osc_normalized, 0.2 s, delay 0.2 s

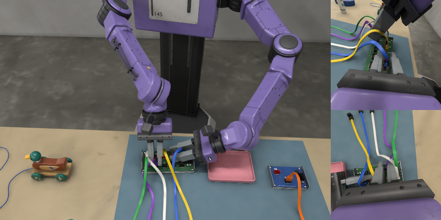R 696 76 856, 46 12 -88, 25 -97 0, 13. L 644 122 829, 22 -88 -41, -97 -25 1, 23. Camera 1124 213 1531, -67 -17 -72, -24 97 -1

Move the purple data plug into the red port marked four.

[0.000, 0.000, -0.003, 0.001, -0.007, 0.011, 0.73, 0.000, 0.000, 0.000, 0.000, 0.000, 0.000, 0.51]
